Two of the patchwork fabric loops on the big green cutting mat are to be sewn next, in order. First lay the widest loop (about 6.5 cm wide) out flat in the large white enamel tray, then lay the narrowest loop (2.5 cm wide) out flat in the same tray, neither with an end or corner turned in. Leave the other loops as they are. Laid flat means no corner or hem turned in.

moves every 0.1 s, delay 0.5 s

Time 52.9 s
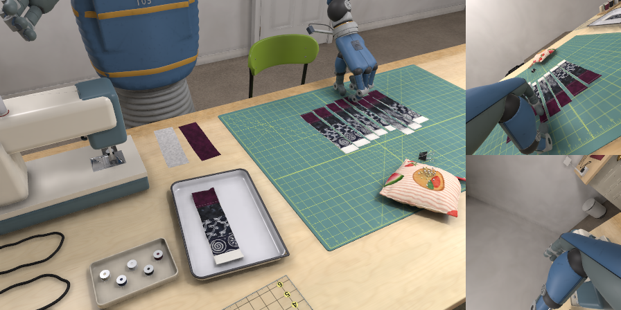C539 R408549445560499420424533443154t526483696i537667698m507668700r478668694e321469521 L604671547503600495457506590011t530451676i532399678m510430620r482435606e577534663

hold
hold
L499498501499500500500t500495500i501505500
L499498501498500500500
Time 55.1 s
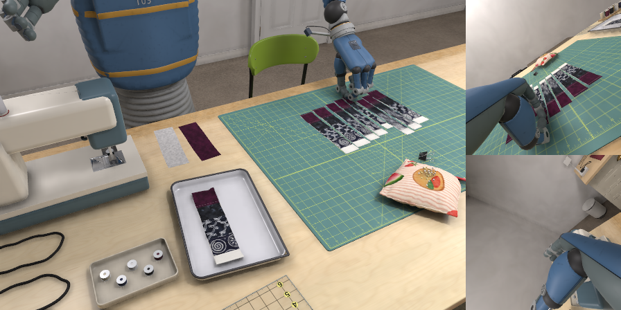C539 R408549445560499420425533443154t526483696i537667698m507668700r478668694e321469521 L604671547506599487457514589000t529436677i534416679m510430620r482435606e577543673

Lt501496498i500505498m500501497r500500497
Lt501493496i501507496m500501495r500500495
Li501508496m500501495r500500495
L499497502m500500495r500500495
L499494502500499499500t502493497m500500495r500499495
L499488500m500500495r500499495
L500482498m500500495r500499496
L500483498m500500495r500499496
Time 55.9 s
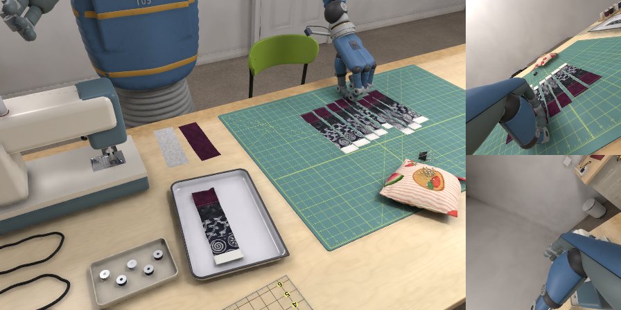C539 R408549445560499420424533443154t526483696i537667698m507668700r478668694e321469521 L604671547505599487457514589000t529435676i534416679m511430617r482435603e577543673

L500488499501500500500m500500495r500499496
Lm500499495r500499497
Lt501494498i501505498m500498497r500498498
L499498501m500499500r500499500
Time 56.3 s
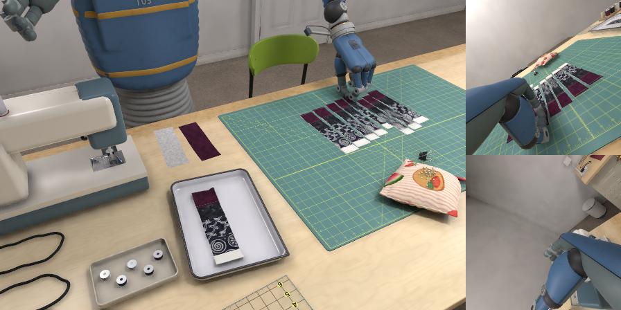C539 R408549445560499420425533443154t526483696i537667698m507668700r478668694e321469521 L604669547506599487457514589000t529435676i534416679m511430609r481434596e577542674

Lt502496498i501504498m500499500r500499500
Lt501499499i500500499m500500503r500501502
Lm500501507r500502506
Lm500502508r500502507
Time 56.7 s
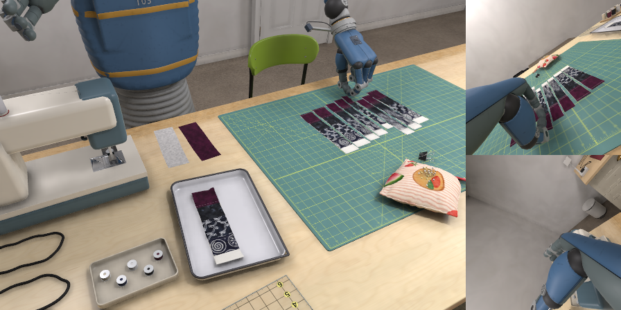C539 R408549445560499420424533443154t526483696i537667698m507668700r478668694e321469521 L604666546506599487457514589000t529435676i534416679m511430603r481433592e577540673

Lt501499499m500500503r500501505
L498497502t501503499i500497499m500500503r500501505
L497498503501500501500t500509500i499490499m500502506r500501506
L496499504502500501500t500512500i498488500m500502507r500501507
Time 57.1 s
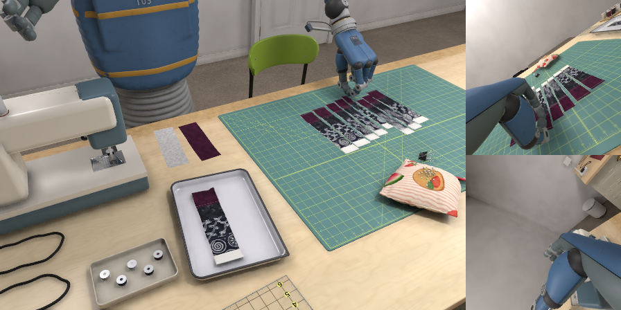C539 R408548445560499420424533443154t526483696i537667698m507668700r478668694e321469521 L604666546506599488457514589000t529436676i534414679m511429604r481433592e577539672

L495500504503500501500i499491501m500501505
L495502504503500501500t500504500m500499503
L495503503m500499502
L497505503502500501500m500498502
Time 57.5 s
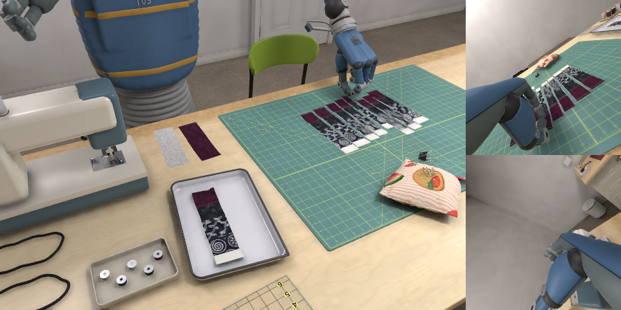C539 R408549445560499420424533443154t526483696i537667698m507668700r478668694e321469521 L604666547506599488457514589000t529438675i533412678m511430611r482435601e577539673

L498506502t501499500
L499505501
L499504501
L499501501
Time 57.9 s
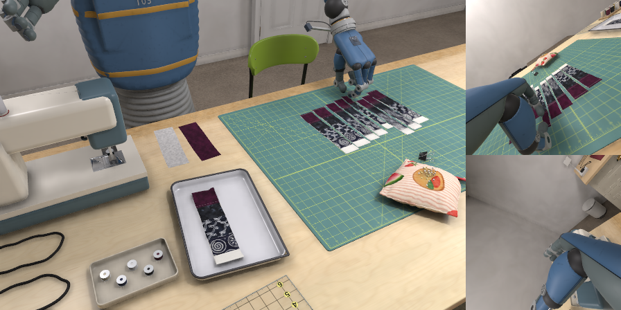C539 R408549445560499420424533443154t526483696i537667698m507668700r478668694e321469521 L603668548505599491457510589007t529449676i532401679m511431618r482436606e577537670

L499500501
hold
hold
L499498501
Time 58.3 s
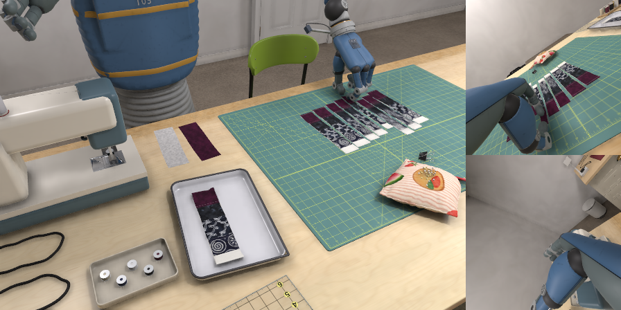C539 R408549445560499420424533443154t526483696i537667698m507668700r478668694e321469521 L602670548504600492456509590006t530448676i532401679m511430620r482436606e577537668

Li500501500
hold
hold
Lt500499501
L499498501499500499500
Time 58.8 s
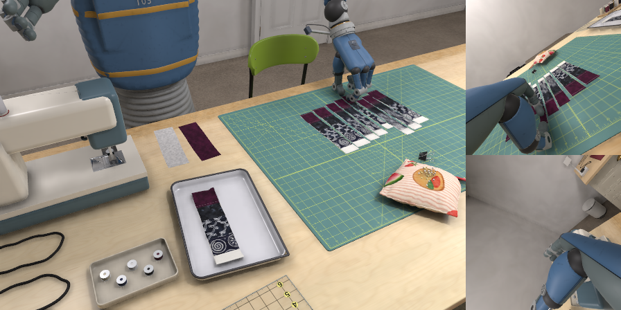C539 R408549445560499420425533443154t526483696i537667698m507668700r478668694e321469521 L602671548504600492456509590006t530448676i532402679m511430620r482436606e577537668

hold
L499499501
Lt499500500
hold
Lt499501500
hold
Lt500496500i500505500
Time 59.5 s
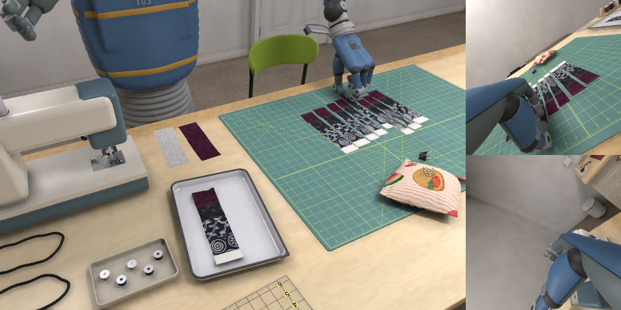C539 R408548445560499420425533443154t526483696i537667698m507668700r478668694e321469521 L602671548504600491456510590005t530447676i532402679m511430620r482436606e577538669

L499499502498500499500
L499499502497500499500i500506499
L499499502496500499500t500497500i501506499
L499499502496500499500
L499499501497500498500i500504500
Lt500497501i500504501
L499499501498500499500i500504501
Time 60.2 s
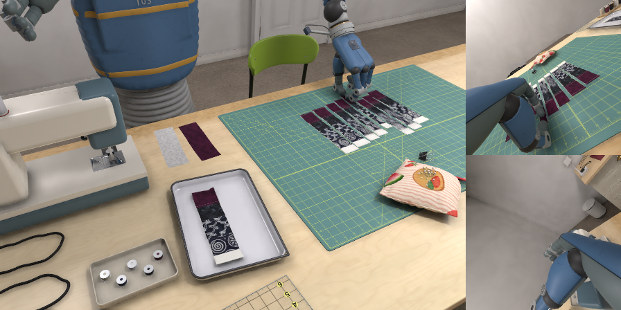C539 R408549444560499420425533443154t526483696i537667698m507668700r478668694e321469521 L602671548505599491456510589000t529443676i532406679m511430620r482436606e577540671

Lt500497501i501505500
Lt500496500i501505499
Lt500496500
Lt500496500i500501500
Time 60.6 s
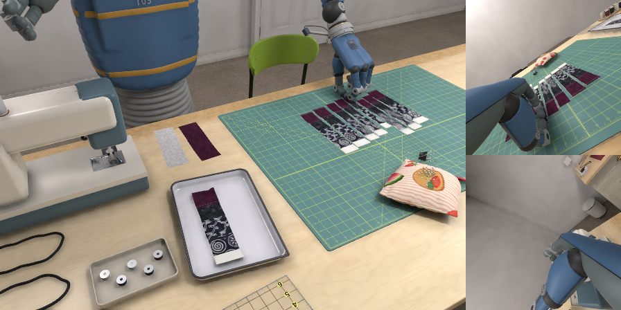C539 R408548445560499420425533443154t526483696i537667698m507668700r478668694e321469521 L602671548506599487457514589000t529441675i533411678m511430620r482436606e577544674

Lt500495500
Lt500498499i500503499m500500499r500500499
Lt501496498i501506497m500500495r500499496
Lt502493496i502509495m500501495r500500495
